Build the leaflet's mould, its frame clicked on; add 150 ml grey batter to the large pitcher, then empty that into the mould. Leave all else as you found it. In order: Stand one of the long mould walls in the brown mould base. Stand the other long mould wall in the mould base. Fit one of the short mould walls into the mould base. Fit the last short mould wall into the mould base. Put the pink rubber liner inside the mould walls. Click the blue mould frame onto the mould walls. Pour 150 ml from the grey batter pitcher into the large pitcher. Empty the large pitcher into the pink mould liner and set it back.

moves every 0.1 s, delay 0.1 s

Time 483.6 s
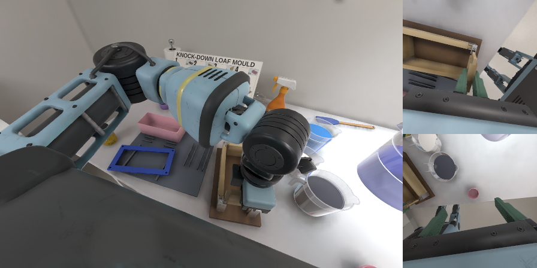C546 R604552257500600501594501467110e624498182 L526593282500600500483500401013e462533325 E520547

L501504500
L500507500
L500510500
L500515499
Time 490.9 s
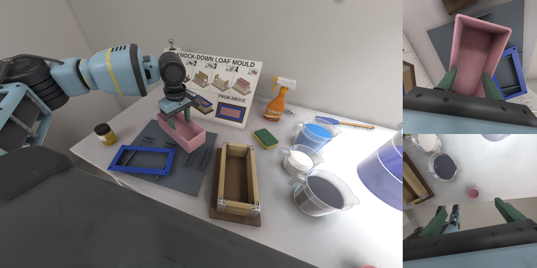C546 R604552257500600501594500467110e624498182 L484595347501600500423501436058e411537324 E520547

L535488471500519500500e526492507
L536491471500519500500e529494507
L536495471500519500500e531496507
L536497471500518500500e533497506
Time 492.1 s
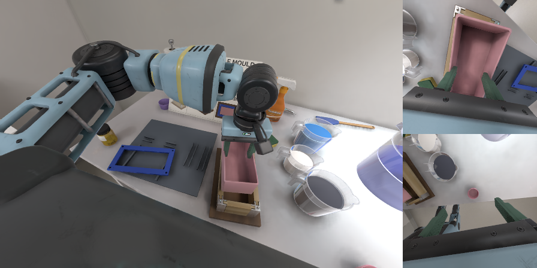C546 R604552257500600501594500467110e624498182 L530591309500600500401500515058e455534327 E520547

L502506498
hold
hold
hold
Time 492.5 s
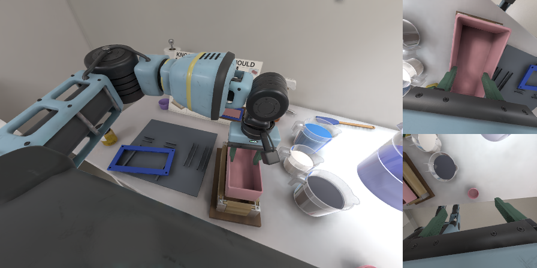C546 R604552257500600501594500467110e624498182 L531593308500600500401500517058e456535326 E520547

hold
hold
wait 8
L499501500
L499503499
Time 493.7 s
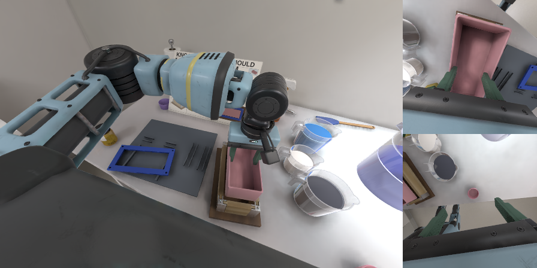C546 R604552257500600501594501467110e624498182 L531593308500600500401500517058e455535326 E520547

L498506499499500500500
L498509499
L499514499
L500518500
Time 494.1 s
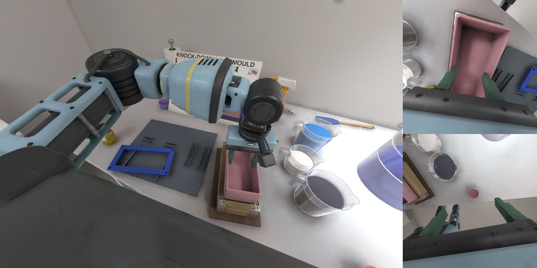C546 R604552257500600501594501467110e624498182 L530597308500600499401501517058e455537327 E520547

L501523500
L500527500
L500526500
L500521500e500508500
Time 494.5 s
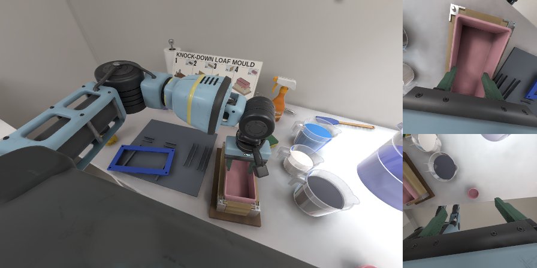C546 R604552257500600501594501467110e624498182 L530608308500600499401501517058e455544327 E520547

L500513500
L500506500
L500502500
hold
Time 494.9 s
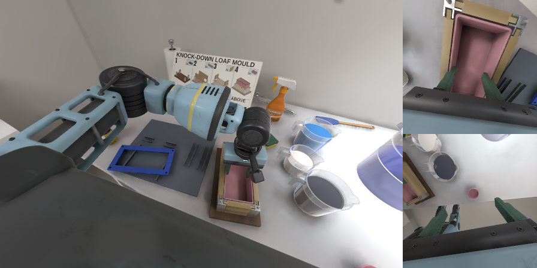C546 R604552257500600501594501467110e624498182 L530612308500600499401501517058e456545327 E520547

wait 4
L499499500
hold
hold
hold
L500499500500500500490
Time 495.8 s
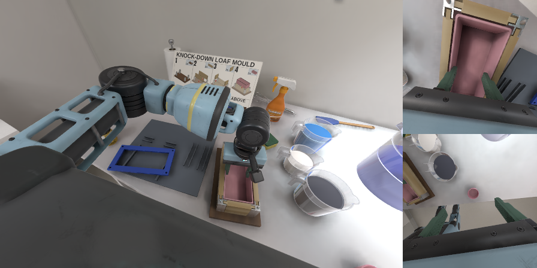C546 R604552257500600501594501467110e624498182 L530612308500600499401501517058e456545327 E520547

L500499500500500500490
L500499500500500500490
hold
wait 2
L500493500
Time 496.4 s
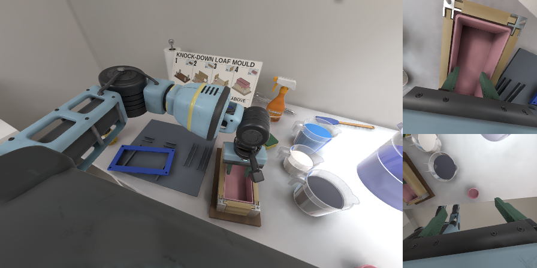C546 R604552257500600501594501467110e624498182 L530612308500600499401501517047e456545327 E520547

L500483500
L499470500500499499500
L495463501500497500500
L484471504500492500500
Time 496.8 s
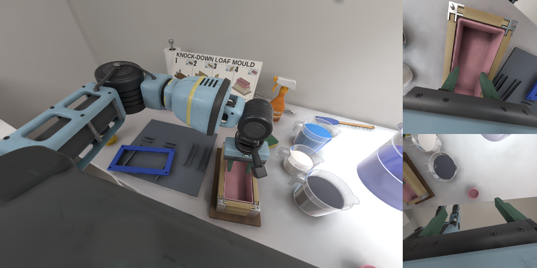C546 R604552257500600501594501467110e624498182 L530603308501600499401501515047e454539327 E520547

L473486506500487500500e472489503
L465496509500483500500e465493503
L462499510500482500497
L461500509499481501500
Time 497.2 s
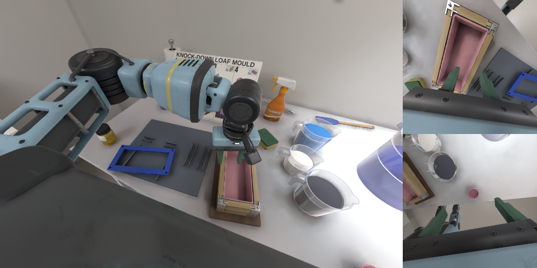C546 R604552257500600501594501467110e624498182 L517597311501600499400501495045e439536328 E520547

L462500509499481501500
L462500510500481501500
L462500510500481501500e461498493
L462500509500481500500e461497491
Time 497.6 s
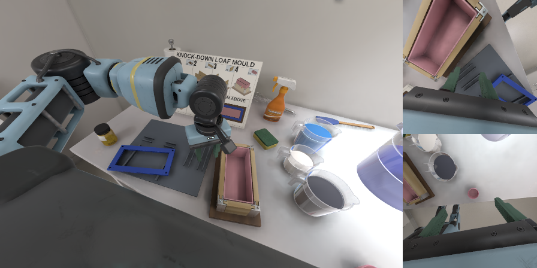C546 R604552257500600501594501467110e624498182 L500597315501600499406500466044e421537326 E520547

L462500509500481500500
L462501509500481501500
L462499510500482501500
L462500509500482500500
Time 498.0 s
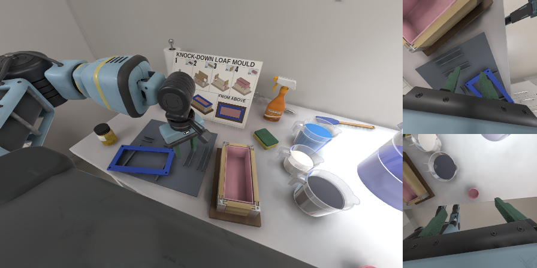C546 R604552257500600501594501467110e624498182 L484596319501600500420500440044e404537321 E520547

L462501509500481500500
L463504509500481501500
L465508509499481501500e470503480
L466512508500481501500
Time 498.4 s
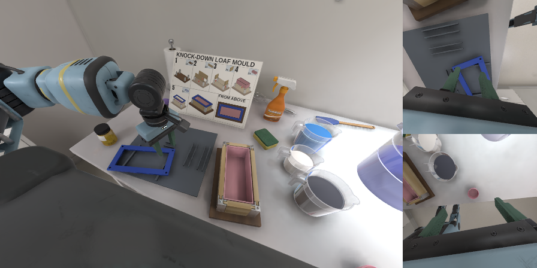C546 R604552257500600501594501467110e624498182 L467598323500600499440500420044e389539312 E520547

L468516508500481500500
L469521507500482500500
L470524507500482501500
L471525507500481501500
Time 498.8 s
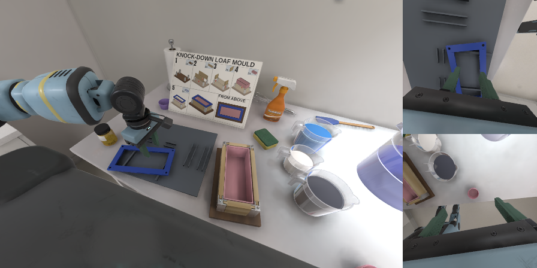C546 R604552257500600501594501467110e624498182 L453606326500600499465499406044e379543303 E520547

L473525507500482500500
L479523505500486500500
L486520503500491500500
L494512502
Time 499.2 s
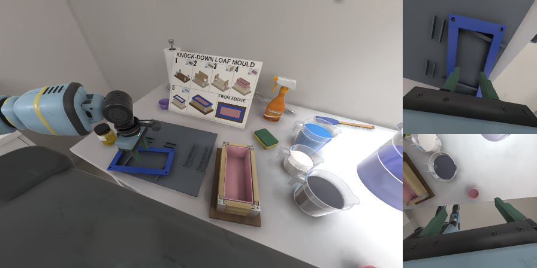C546 R604552257500600501594501467110e624498182 L443616329500600499488499401044e374547297 E520547

hold
hold
hold
hold
L501503500
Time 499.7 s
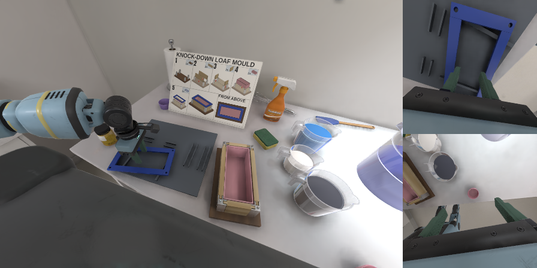C546 R604552257500600501594501467110e624498182 L442618329500600499490499401044e374547297 E520547

L501507499
L501511499
L501513499500500499518
L501509500
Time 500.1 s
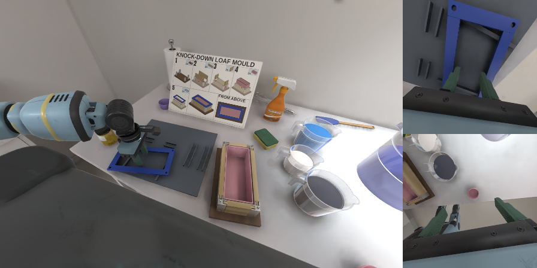C546 R604552257500600501594501467110e624498182 L443622328501600499490499401053e374548298 E520547

hold
hold
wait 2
L501494500500499500507
L503487499500498500510
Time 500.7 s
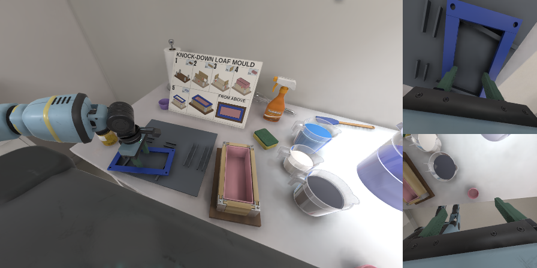C546 R604552257500600501594501467110e624498182 L443623329501600499490499401058e374548298 E520547

L511482497500495500500e505492506
L521480495500490500500
L530481493500485500500
L535483492500482500500
